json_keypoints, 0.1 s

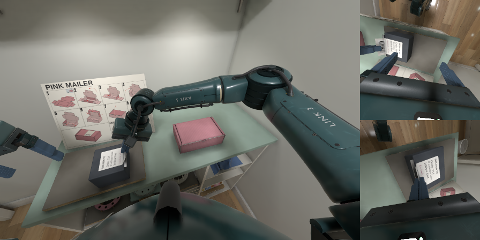R 370 174 125, -13 49 -87, -21 84 50, 0. L 281 349 212, 10 -15 -98, -21 96 -17, 110. Base. Camera 112 -5 494, 73 -5 -68, -7 -100 0
{"right": {"points": [385.4, 116.0, 228.4, 372.4, 165.7, 119.5, 368.1, 182.8, 129.7]}, "left": {"points": [268.6, 367.5, 330.0, 267.1, 411.7, 200.9, 294.7, 286.9, 223.1]}, "base": [0.0, 0.0, 0.000]}

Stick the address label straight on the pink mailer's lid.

{"right": {"points": [384.7, 119.2, 245.5, 372.0, 167.3, 135.7, 367.0, 187.3, 147.5]}, "left": {"points": [268.4, 367.4, 329.7, 266.9, 411.6, 200.7, 294.6, 286.7, 222.9]}, "base": [-0.1, -0.1, 0.000]}
